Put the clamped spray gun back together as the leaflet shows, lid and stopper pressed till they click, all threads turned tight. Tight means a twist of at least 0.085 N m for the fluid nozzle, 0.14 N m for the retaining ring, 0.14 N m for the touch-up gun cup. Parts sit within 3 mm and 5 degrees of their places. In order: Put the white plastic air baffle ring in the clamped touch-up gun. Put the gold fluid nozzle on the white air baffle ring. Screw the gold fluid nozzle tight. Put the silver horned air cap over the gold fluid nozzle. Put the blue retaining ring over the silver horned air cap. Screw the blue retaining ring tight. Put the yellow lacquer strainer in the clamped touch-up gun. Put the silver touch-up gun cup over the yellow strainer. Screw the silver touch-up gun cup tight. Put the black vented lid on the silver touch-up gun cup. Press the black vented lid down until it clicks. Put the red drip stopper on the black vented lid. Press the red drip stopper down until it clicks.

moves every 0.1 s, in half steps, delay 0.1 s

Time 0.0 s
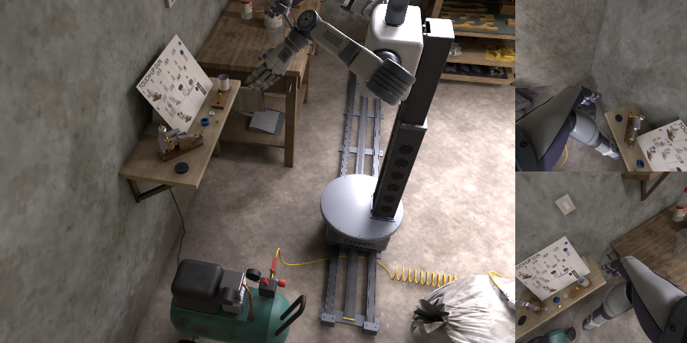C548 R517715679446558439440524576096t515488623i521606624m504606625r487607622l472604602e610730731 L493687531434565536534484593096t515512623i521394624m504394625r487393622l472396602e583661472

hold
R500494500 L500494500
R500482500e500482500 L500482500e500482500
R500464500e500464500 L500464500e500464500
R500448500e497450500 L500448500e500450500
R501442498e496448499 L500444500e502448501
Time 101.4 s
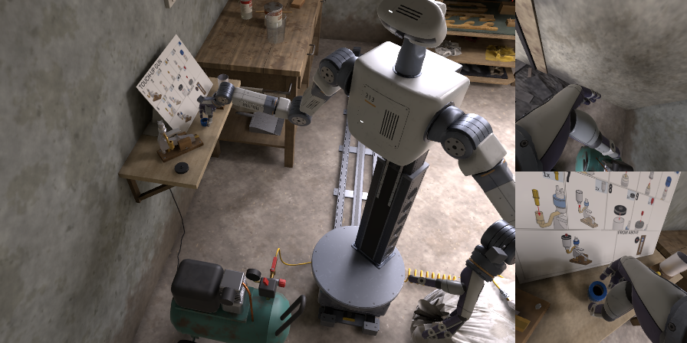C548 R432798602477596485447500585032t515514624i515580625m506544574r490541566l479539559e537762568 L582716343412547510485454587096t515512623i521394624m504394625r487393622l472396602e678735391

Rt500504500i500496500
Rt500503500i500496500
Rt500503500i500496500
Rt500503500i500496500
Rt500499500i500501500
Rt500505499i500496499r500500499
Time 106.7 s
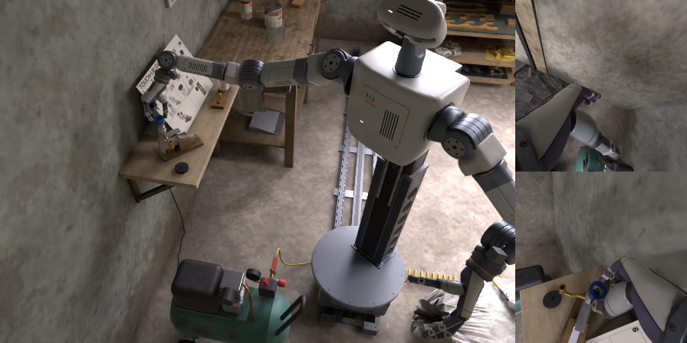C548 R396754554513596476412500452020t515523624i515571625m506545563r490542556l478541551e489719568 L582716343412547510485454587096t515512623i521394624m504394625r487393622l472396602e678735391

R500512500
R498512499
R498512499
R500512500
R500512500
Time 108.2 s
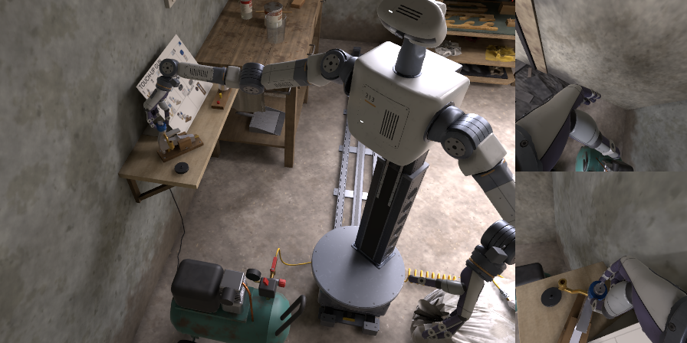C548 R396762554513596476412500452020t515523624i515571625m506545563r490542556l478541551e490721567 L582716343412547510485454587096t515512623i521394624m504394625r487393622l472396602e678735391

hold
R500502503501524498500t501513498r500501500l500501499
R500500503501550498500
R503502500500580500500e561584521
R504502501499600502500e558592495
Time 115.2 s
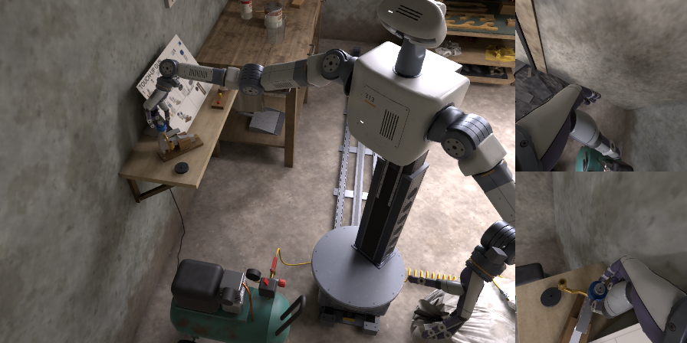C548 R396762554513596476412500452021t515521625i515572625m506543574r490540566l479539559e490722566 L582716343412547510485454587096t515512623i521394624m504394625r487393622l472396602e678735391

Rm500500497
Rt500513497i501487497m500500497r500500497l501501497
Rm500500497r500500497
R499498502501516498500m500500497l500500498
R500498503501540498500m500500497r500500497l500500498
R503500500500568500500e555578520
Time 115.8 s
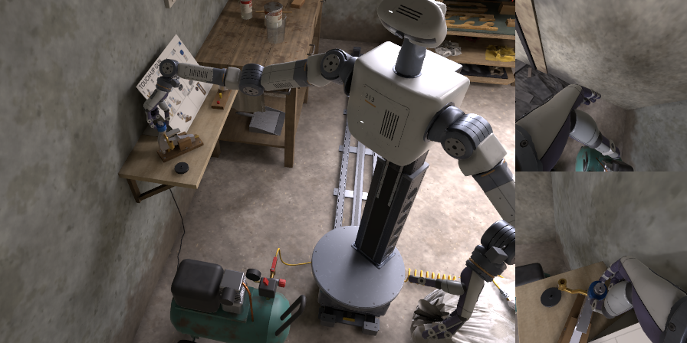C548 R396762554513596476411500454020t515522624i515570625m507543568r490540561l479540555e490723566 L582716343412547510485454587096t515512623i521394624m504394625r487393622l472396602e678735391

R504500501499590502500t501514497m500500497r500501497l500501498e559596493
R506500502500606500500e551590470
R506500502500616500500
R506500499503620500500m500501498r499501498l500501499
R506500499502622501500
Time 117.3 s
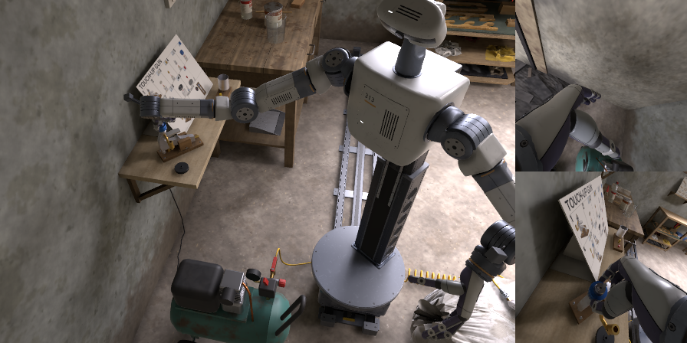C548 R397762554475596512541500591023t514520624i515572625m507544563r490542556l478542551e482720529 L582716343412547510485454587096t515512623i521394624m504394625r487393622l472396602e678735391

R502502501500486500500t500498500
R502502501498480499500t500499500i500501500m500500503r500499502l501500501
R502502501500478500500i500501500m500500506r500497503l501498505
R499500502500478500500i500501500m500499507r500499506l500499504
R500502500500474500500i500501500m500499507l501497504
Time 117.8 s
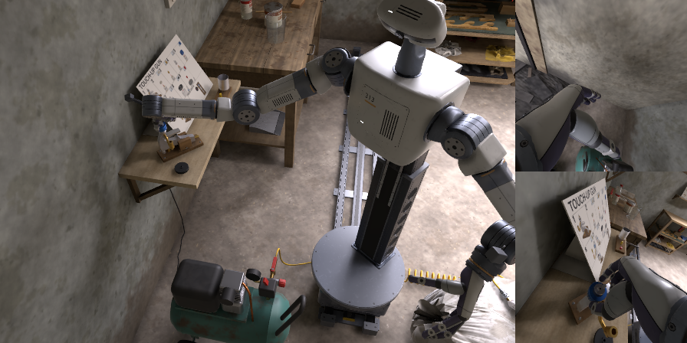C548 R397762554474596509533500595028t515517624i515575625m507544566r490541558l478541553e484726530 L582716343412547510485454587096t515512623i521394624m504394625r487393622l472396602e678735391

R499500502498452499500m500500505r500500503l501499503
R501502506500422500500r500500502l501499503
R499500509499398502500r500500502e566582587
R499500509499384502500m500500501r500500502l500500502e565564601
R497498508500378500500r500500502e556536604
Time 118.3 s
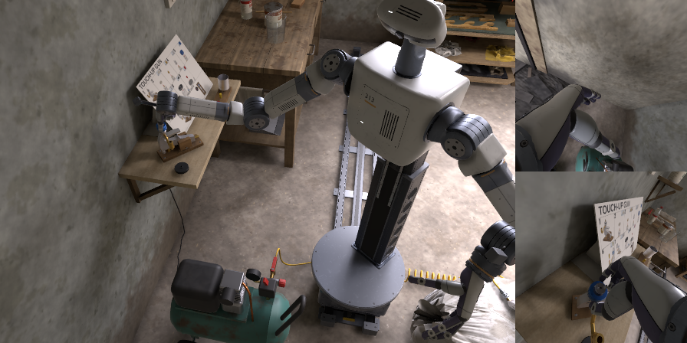C548 R397763554473596496484500599028t515517624i515576625m507544573r490540563l479539558e494741541 L582716343412547510485454587096t515512623i521394624m504394625r487393622l472396602e678735391

R497498505500374500500r500500502
R493498503498372499500
R492498501497372500500
R490498503497378500500t500505500i500496500
R492498501497382500500
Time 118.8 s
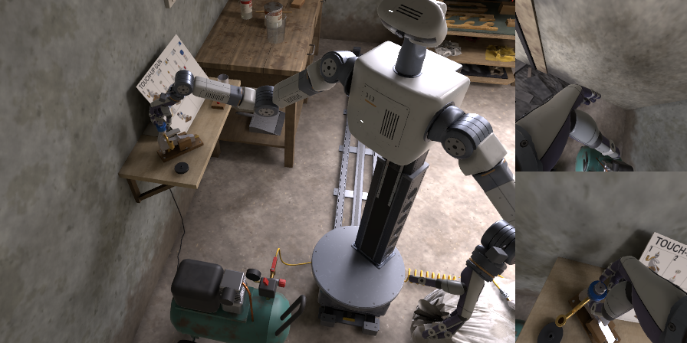C548 R397762554491597475407501536028t515517624i515576625m507544574r490540566l479539560e502743563 L583716343412547510485454587096t515512623i521394624m504394625r487393622l472396602e678735391

R491498499497392500500i500496500e444410519
R494500498497410500500t500504500i500496500
R496498502497436500500t500499500
R498498499497466500500i500501500
R500500500498496499500t500505499i500497499m500500499r500500499l500500499
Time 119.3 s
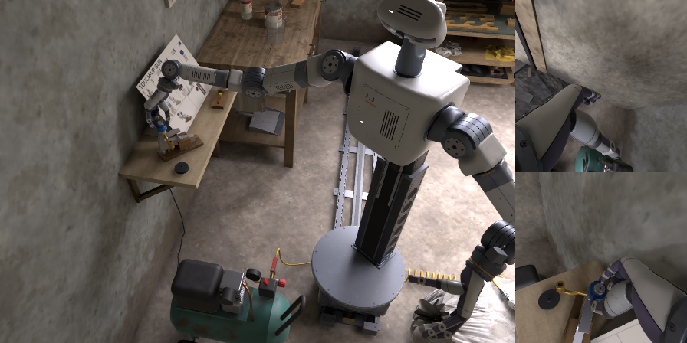C548 R396762554512596476410501457022t515520624i515572625m507544574r490540566l479539560e491724566 L582716343412547510485454587096t515512623i521394624m504394625r487393622l472396602e678735391

R503502502500530500500t501511498i501492498m500500497r500500497l501500498
R504500501500558500500t501514498i501488498l501500497e551572522
R506500499500586500500m500500497r500500497e560598496
R504500501500606500500t501512498i501488498m500500497r500500497l501500497e554596470
R506502502500618500500m500500497r500500497
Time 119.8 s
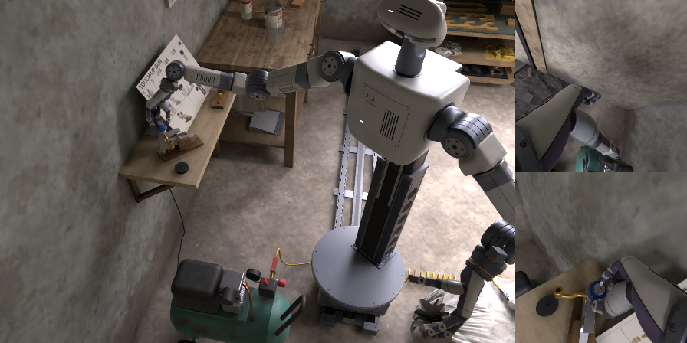C548 R396762554505596473402501483020t514522624i515571625m507544571r490540563l479539557e497733567 L582716343412547510485454588096t515512623i521394624m504394625r487393622l472396602e678735391

R506502499502624501500m500500497r500500497l500500498
R506502499502626501500m500500497r500500497l500500498
R505502496500626500500
R503502495501626498500m500500497r500501498l500501498
R502500494501626498500
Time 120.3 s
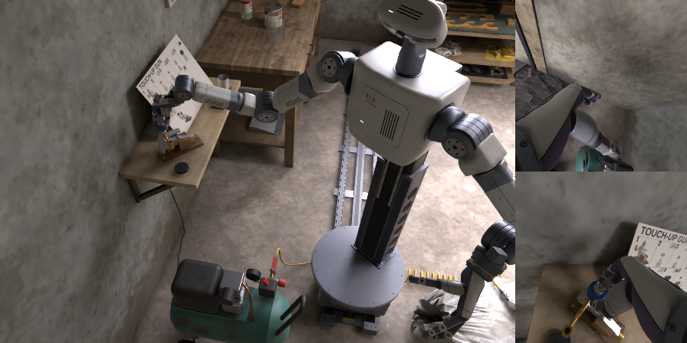C548 R397762554479596481433500574020t515522624i515570625m507544566r490540559l479539554e501746553 L583716343412547510485454587096t515512623i521394624m504394625r487393622l472396602e678735391

R500500493503620500500
R499502494501610498500t501512498i501491498m500501498r500501499l500501499
R498500496501594498500t501505499i501496499m500500499
R498500496501578498500t501500500i500501500m500500501r500499500l500500501
R500500497501552498500t501497500i500503500r500499501l500499501
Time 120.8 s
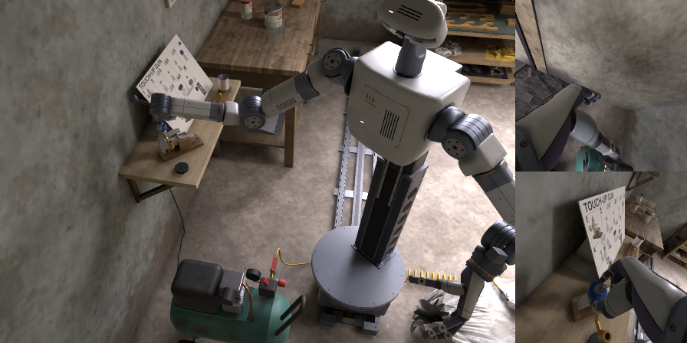C548 R397762554473596505521500598021t514521624i515570625m507544563r491541557l478541552e487731531 L583716343412547510485454587096t515512623i521394624m504394625r487393622l472396602e678735391

R500500500t502496500i500504500
R500502503498490499500t501496500i500504500
R500500503500460500500
R502502504500432500500t500499500i500502500m500499503r500500502l501500502
R502500504500410500500m500500506r500500504l501499503
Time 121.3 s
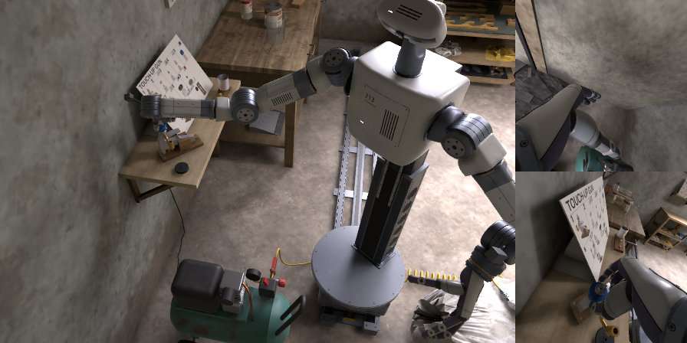C548 R397762554474596509533500594028t515516624i515575625m507544565r491540558l478540553e484725529 L582716343412547510485454587096t515512623i521394624m504394625r487393622l472396602e678735391

R500500507500396500500i500501500m500500506r500499504l501499505
R497498508500386500500m500500506e562568591
R495498507500380500500r500500502l500500503e555544601
R495498507500374500500r500500502
R495498504497374500500
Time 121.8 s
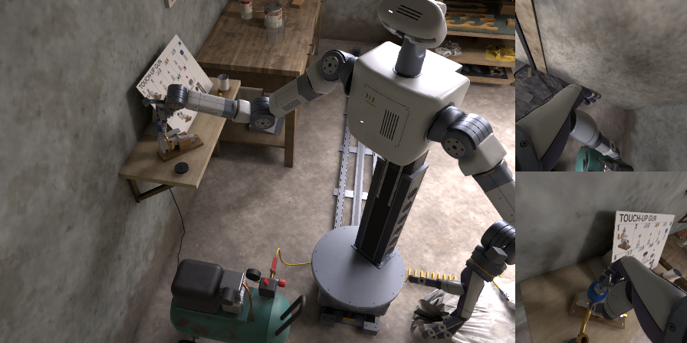C548 R397763554477596487450500586029t515516624i515576625m507543573r491539563l479539558e499745547 L582716343412547510486454587096t515512623i521394624m504394625r487393622l472396602e678735391

R493498503497374500500r499500502l500500501
R492498501497376500500t500505500i500496500r499501502
R492498501497382500500
R492498501497388500500t500505500i500496500r500501501
R493498500497406500500t500504500i500496500
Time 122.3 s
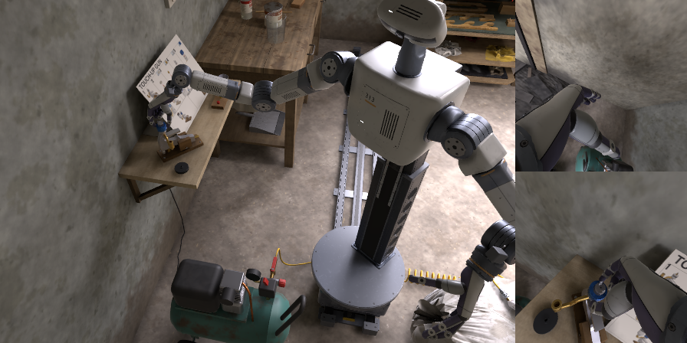C548 R397762554501596474400501501024t515519624i515574625m507543574r490540566l479539560e499738565 L583716343412547510485454587096t515512623i521394624m504394625r487393622l472396602e678735391

R496498499497430500500t500499500i500496500
R498498499499462502500i500499500
Rt500505499i500497499r500500499
R503500500500498500500t501511498i501492498m500500498r500500497l501501498
R502500501t501512498i501490498m500500497
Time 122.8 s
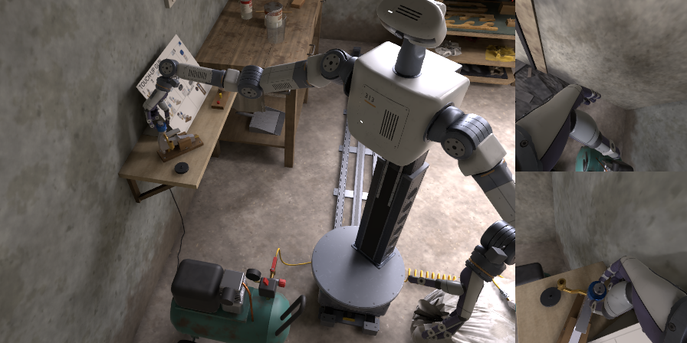C548 R396762554513596476412500452022t515520624i515571625m507543574r490540566l479539560e489722564 L582716343412547510485454587096t515512623i521394624m504394625r487393622l472396602e678735391

R500500500t500508499i501492499m500500497r500500497l501500497
Ri501491499m500500497r500500497l501500497
Rm500500497
R500500500500514500500m500500497r500500497l500500498
R502502501500538500500m500500497r500500497l500500498
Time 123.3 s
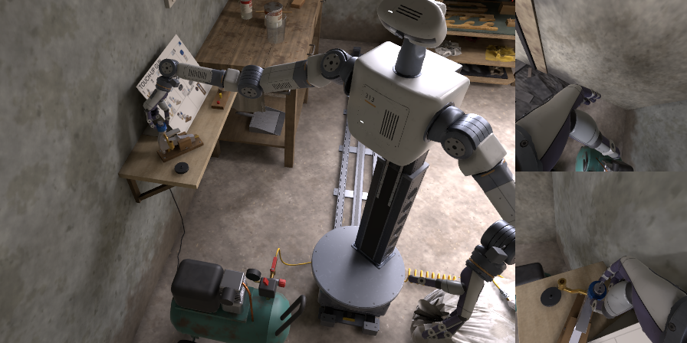C548 R396762554513596476412500452020t515522624i515571625m507543569r490540561l479539555e489722563 L582716343412547510485454587096t515512623i521394624m504394625r487393622l472396602e678735391

R503502500500566500500
R506502499500588500500t502510498i501492498m500500497r500501497l500501498e560592499
R507502500500606500500t502512498i501490498m500500497l500501498
R507502500500618500500t502513497i501489497e540574455
R506502499501624498500i501488497m500501498r500501499l500501499
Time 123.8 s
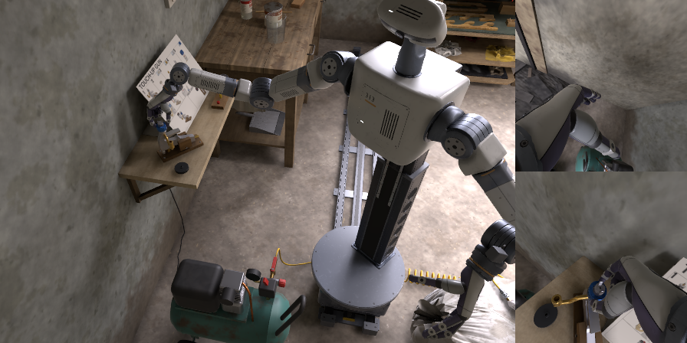C548 R397762554499596472400500506020t514522624i515570625m507543565r490541558l479540553e500739564 L583716343412547510485454587096t515512623i521394624m504394625r487393622l472396602e678735391

R505502496501626498500l500501499
R503502495503626500500t502512498r499501499
R503502495503628500500
R502500494503624500500
R500500493503616500500m500501500r500502499
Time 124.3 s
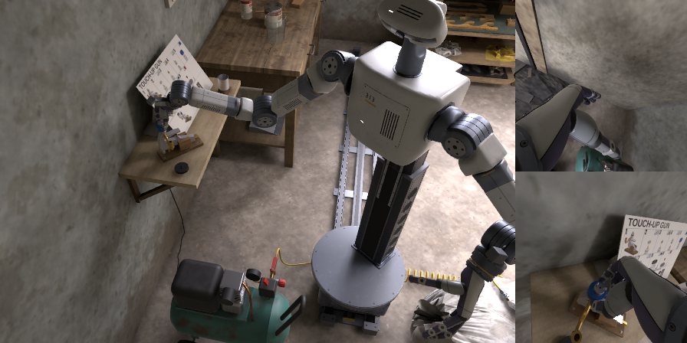C548 R397762554476596486454501589021t515521624i515570625m507544563r490542556l478541551e499745546 L583716343412547510485454587096t515512623i521394624m504394625r487393622l472396602e678735391

R499500494501608498500t501511498i501492498r500501500
R499500494501594498500t501504499i501497499m500501500
R498500496501574498500t501499500i500501500m500499500r500499500
R500500497501546498500t501497500i500503500m500499500r500499500
R500500500501518498500t501495500i500504500
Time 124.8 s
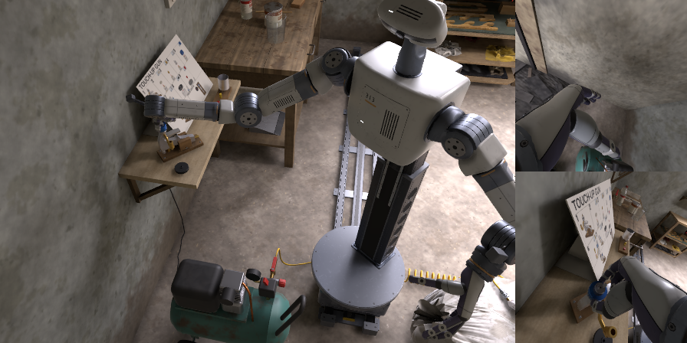C548 R397762554474596509535500594022t513521624i515571625m507545563r490542556l478541551e484725528 L583716343412547510485454587096t515512623i521394624m504394625r487393622l472396602e678735391

R502500501501484498500i500503500
R500500503500456500500m500500502r500500502l500499501
R502502504500426500500i500502500m500499506
R500500507500408500500t501500500m500498507r500499506l501498505e565606567
R500500507500394500500m500499507r500499504l501499504
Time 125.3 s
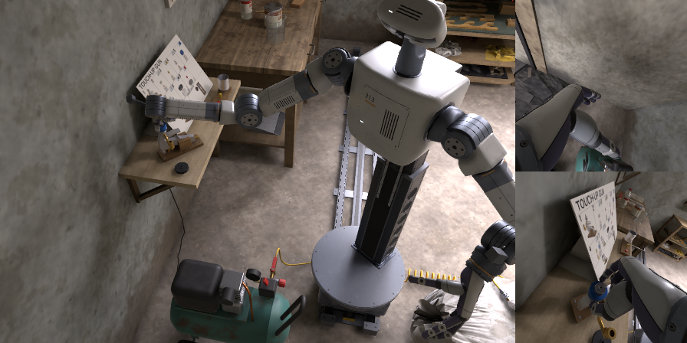C548 R397763554473596505518500598028t514516624i515575625m507544565r490542557l478541552e487732531 L582716343412547510485454587096t515512623i521394624m504394625r487393622l472396602e678735391

R497498508498384499500m499500505
R497498505498378499500m499501504r500500502l500500502
R495496507499376502500r500500502
R495498504499374502500l500500502
R492498504499372502500r500500502
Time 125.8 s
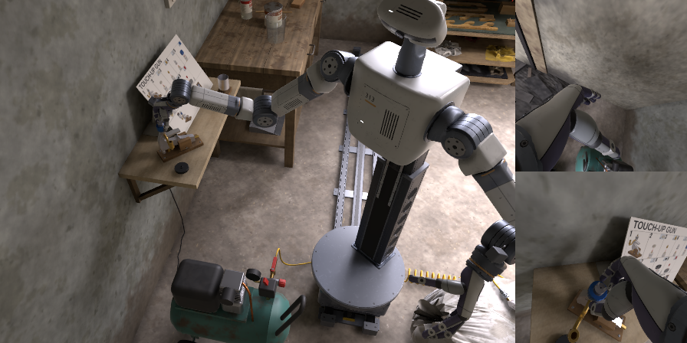C548 R397763554481596481430501572028t515516624i515576625m506543573r490541563l478539557e501746551 L583716343412547510486454587096t515512623i521394624m504394625r487393622l472396602e678735391

R490498503497376500500t500505500i500496500r500500503l501500503
R492498501497380500500
R491498499497392500500
R494498498497412500500t500504500i500497500
R496498499497436500500t500499500i500497500
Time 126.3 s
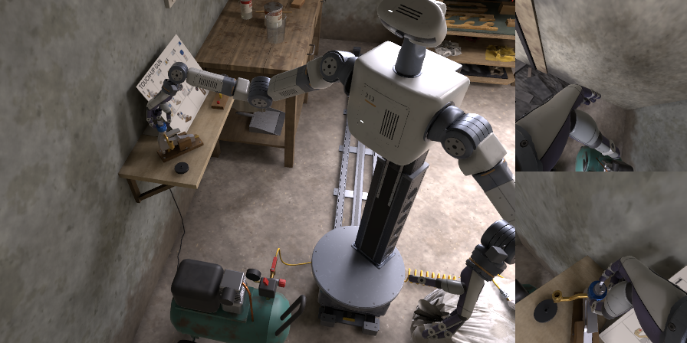C548 R396763554506596474402501479023t515520624i515573625m506543574r490541566l479539560e496733565 L582716343412547510485454587096t515512623i521394624m504394625r487393622l472396602e678735391

R498498499497466500500i500496500
R500500500500496500500
R502502501500528500500i500496500
R503502502500556500500t500503500i500499500
R506500502500584500500t500508499i500494499m500500499r500500498l500500498e559594500
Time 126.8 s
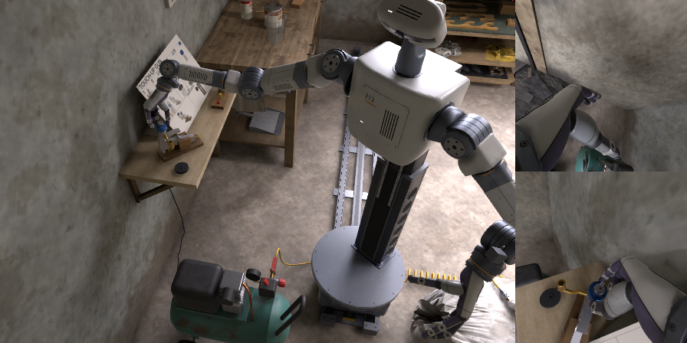C548 R396762554512596475409500458023t515519624i515571625m506543574r490541566l479539560e490725564 L582716343412547510485454587096t515512623i521394624m504394625r487393622l472396602e678735391

R507500500500602500500t501513498i501489498m501500497r500500497e557594475
R507500500500616500500t501512498i501488497l501500497
R506500499500622500500t502513498i502487497m500500497r500500497l501500497
R505500496500624500500m500500497r500500497
R505500496502626501500m500500497l500500498
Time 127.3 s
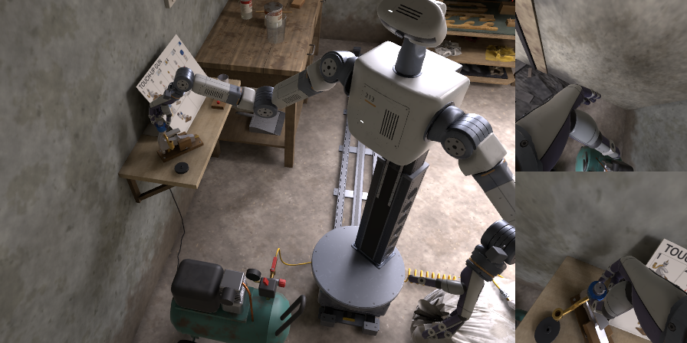C548 R397763554490596474408501539020t515521624i515570625m507543571r490541563l479539557e502745559 L582716343412547510485454587096t515512623i521394624m504394625r487393622l472396602e678735391

R503500495503628500500m500500497r500500497l500500498
R502500494501624498500
R500500493501618498500m500500497r500501497l500501498
R499500492501612498500m500500497r500500498l500500498
R499500494502588497500t501506499i500495499m500500499r500500499l500500499
